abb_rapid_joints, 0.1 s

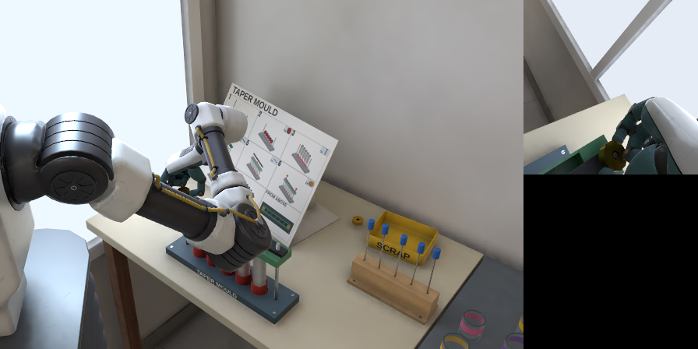R joints 11 43 103 78 -91 -56, 415 -329 949, 0 0 -100, 31 95 0, 14, tips 17 27 107, 17 67 107, 7 43 74, -10 40 66, -22 39 59. Torso joints 431. Base. Camera -649 -319 1729, 81 -15 -56, -17 -99 1
MoveAbsJ [10.8,43.2,103.4,77.9,-90.7,-56.2], vmax, fine, tool0;
g_MoveTo 13.8;
Set_thumb [17.1,26.5,106.9];
Set_index [17.2,67.5,107.3];
Set_middle [6.6,43.1,73.6];
Set_ring [-9.6,40.1,65.9];
Set_little [-21.5,39.3,59.3];
Set_torso [430.6];
Set_base [0.0,0.0,0.0];

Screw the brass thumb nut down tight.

MoveAbsJ [2.8,47.0,111.0,71.2,-77.0,-36.5], vmax, fine, tool0;
g_MoveTo 6.8;
Set_thumb [17.2,30.9,104.6];
Set_index [17.7,63.2,105.8];
Set_middle [6.6,43.0,71.1];
Set_ring [-9.6,40.1,63.4];
Set_little [-21.0,39.3,56.8];
Set_base [0.1,0.1,0.0];
